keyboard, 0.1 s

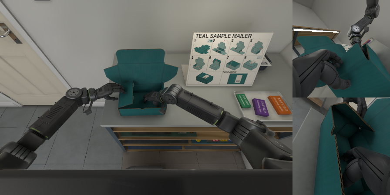R 29 633 357, -1 100 1, -84 -2 54, 71, tips 13 -2 104, 17 81 106, 3 82 105, -10 81 102, -23 81 89. L -137 555 369, 64 73 23, -69 68 -25, 46, tips 12 -11 104, 18 -71 105, 3 -68 105, -10 -68 102, -23 -69 92. Base. Head 0 57. Camera 647, 0 84 54, 100 0 0

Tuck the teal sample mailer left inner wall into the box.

L> f6 k1 e1 j4 x11 thumb 0 -6 -1 index 0 0 -1 middle 0 -1 0
